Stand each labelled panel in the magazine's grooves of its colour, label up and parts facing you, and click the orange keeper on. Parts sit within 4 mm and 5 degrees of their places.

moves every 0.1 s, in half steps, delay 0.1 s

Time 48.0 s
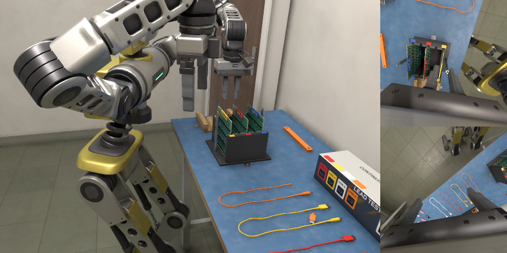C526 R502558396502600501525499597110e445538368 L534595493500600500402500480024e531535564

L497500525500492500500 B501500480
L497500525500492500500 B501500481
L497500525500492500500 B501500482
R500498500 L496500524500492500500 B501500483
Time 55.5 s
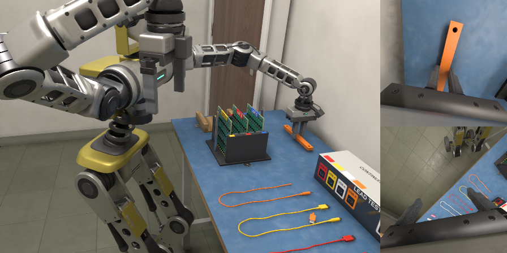C526 R490556389500600500536500593110e429536370 L612648530500600500402500479021e551571563

L500394500500516500500
L497390500500532500500
L489390496501546502500e488450507
L477394493501554502500
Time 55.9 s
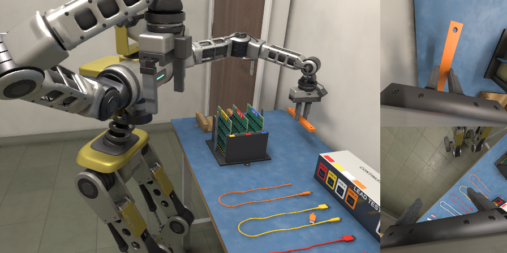C526 R490556389500600500536500593110e429536370 L612625530501600500400501496021e549562566

L458404485500558500500
L441416481500558500500
L422434473501558502500
L408454466501558502500
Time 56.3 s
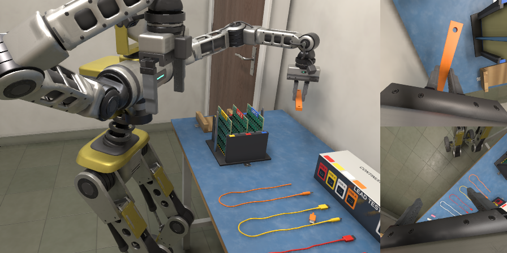C526 R490556389500600500536500593110e429536370 L601605527501600500408501538021e544554572

L400474465500560500500
L397490464498560501500
L394498464500558503500e483496521
L395500461500558503500e487494516
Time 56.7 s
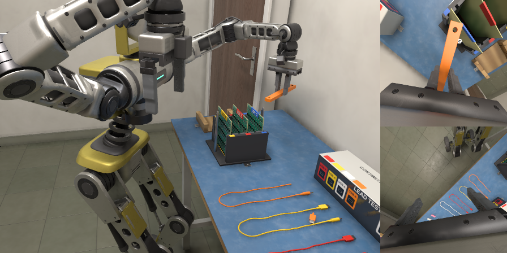C526 R490556389500600500536500593110e429536370 L580600519501600500434501575021e539553579

L394502460500558503500e492494509
L395504461500554503500
L399512463498538501500
L410522467498522501500
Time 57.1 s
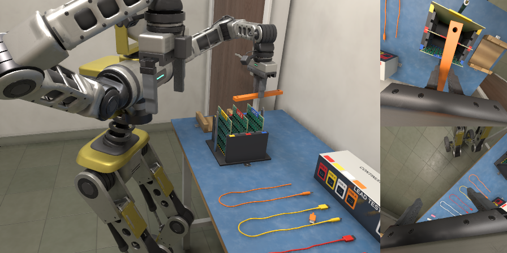C526 R490556389500600500536500593110e429535370 L557601511501600500469500595021e538552580

L443532479500510503500
L476536489
L492524496
L499508498500500500500
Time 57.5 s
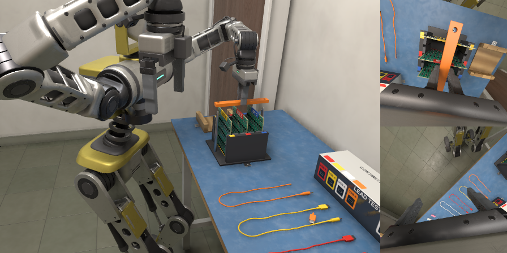C526 R490556389500600500536500593110e429535370 L547607507500600500476500597021e539554579

hold
hold
hold
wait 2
L500508500
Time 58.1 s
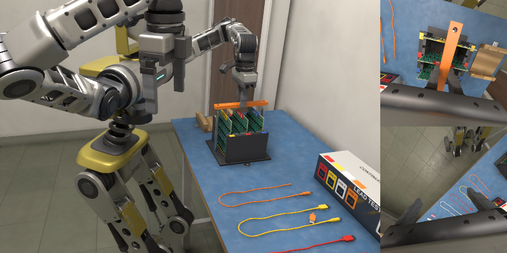C526 R490556389500600500536500593110e429535370 L547607507500600500476500597021e539554579

L500514500
L500516500
L501516502
L501518502
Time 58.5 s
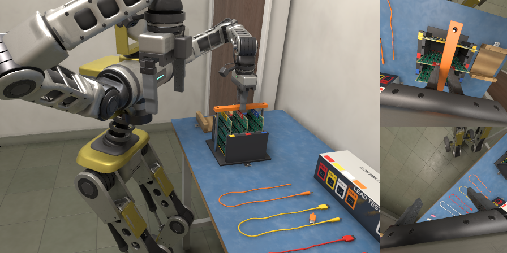C526 R490556389500600500536500593110e429535370 L547611507500600500476500597021e540555579

L500516500
hold
L500504500
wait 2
L500510500
L500514500
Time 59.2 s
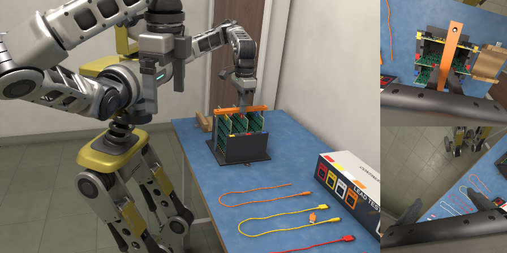C526 R490556389500600500536500593110e429535370 L547612507500600500476500597021e540556579

L500520500
L500526500e502504499
L500530500e502504499
L500536500e503508500
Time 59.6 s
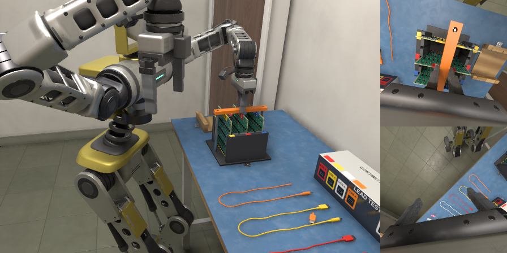C526 R489556389500600500536500593110e429536370 L547613507501600500476501597021e540555579

hold
hold
hold
L498526501
L500518500
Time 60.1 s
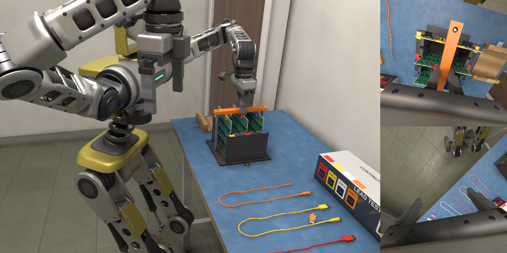C526 R489556389500600500536500593110e429536370 L547613507501600500476501597021e540555579

L500512500
L500504500
L500500500
L500498500
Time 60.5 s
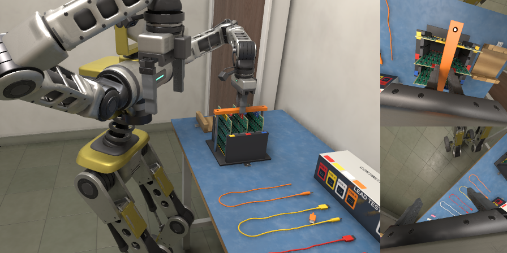C526 R490556389500600500536500593110e429536370 L547613507501600500476500597021e540555579

hold
hold
L500498500500500503519
hold
hold
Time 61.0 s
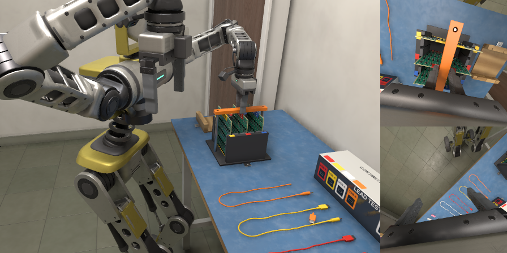C526 R490556389500600500536500593110e429535370 L547613507500600500476500597040e540555579

hold
L500492500
L500480500
L497456502
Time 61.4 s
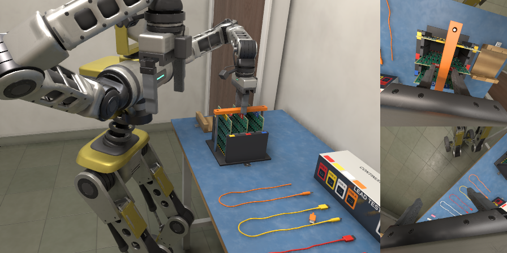C526 R490556389500600500536500593110e429536370 L547611507500600500476500597040e539555579

L492430506
L481420518
L463424534e468478528
L446438551
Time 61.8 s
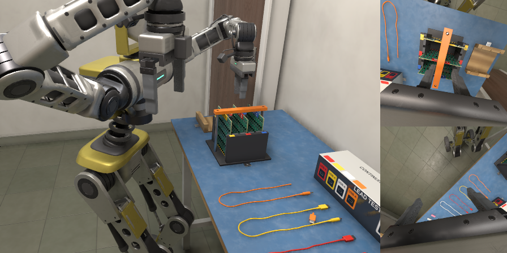C526 R490556389500600500536500593110e429536370 L543595511500600500476500597040e535550582

L436454561
L433464564
L435468562
L447472552
